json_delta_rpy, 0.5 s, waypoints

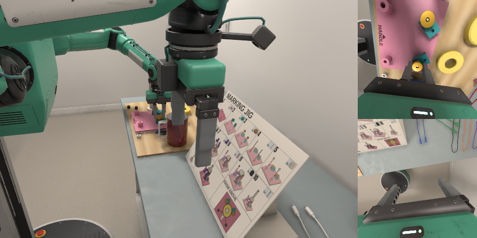R 425 -549 384, 0 0 -100, 0 -100 0, 110. L 532 179 63, 0 -1 -100, 100 0 0, 27. Base. Camera 313 -871 579, 26 86 -44, 96 -27 2

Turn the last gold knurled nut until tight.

{"right": {"position": {"x": -0.2, "y": 0.2, "z": 0.2}, "rotation": {"roll": -0.1, "pitch": -0.1, "yaw": 0.0}}, "left": {"position": {"x": 0.1, "y": -0.1, "z": -0.7}, "rotation": {"roll": 0.1, "pitch": 0.0, "yaw": -37.1}, "grip": 0.19}, "base": {"forward": 0.0, "left": 0.1, "turn_left": 0.0}}
